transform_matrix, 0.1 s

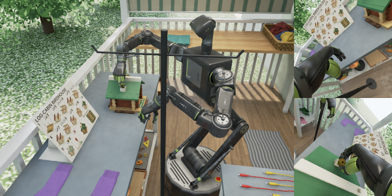R 485 -227 197, -1 0 -100, 56 83 0, 18, tips 11 30 124, 24 61 125, 6 65 125, -10 40 63, -21 40 56. L 462 132 131, 3 3 -100, -84 54 -1, 37, tips 15 -21 124, 24 -73 125, 7 -73 125, -10 -40 66, -21 -39 60. Base. Camera 881 1113 942, -33 -78 -53, -92 40 -3
right matrix: -0.828 0.560 -0.007 0.485 0.560 0.828 0.004 -0.227 0.008 -0.001 -1.000 0.197; gripper: 0.018; thumb: 0.011 0.030 0.124; index: 0.024 0.061 0.125; middle: 0.006 0.065 0.125; ring: -0.010 0.040 0.063; little: -0.021 0.040 0.056
left matrix: -0.544 -0.838 0.026 0.462 -0.838 0.545 0.028 0.132 -0.037 -0.007 -0.999 0.131; gripper: 0.037; thumb: 0.015 -0.021 0.124; index: 0.024 -0.073 0.125; middle: 0.007 -0.073 0.125; ring: -0.010 -0.040 0.066; little: -0.021 -0.039 0.060
base: 0.000 0.000 0.000

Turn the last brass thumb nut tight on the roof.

right matrix: -0.615 0.789 -0.006 0.486 0.789 0.615 0.006 -0.227 0.008 -0.001 -1.000 0.197; gripper: 0.001; thumb: 0.020 0.063 0.110; index: 0.021 0.045 0.119; middle: 0.006 0.049 0.118; ring: -0.010 0.040 0.060; little: -0.021 0.040 0.054
left matrix: -0.544 -0.839 0.026 0.462 -0.838 0.545 0.028 0.132 -0.038 -0.007 -0.999 0.131; ring: -0.010 -0.040 0.065
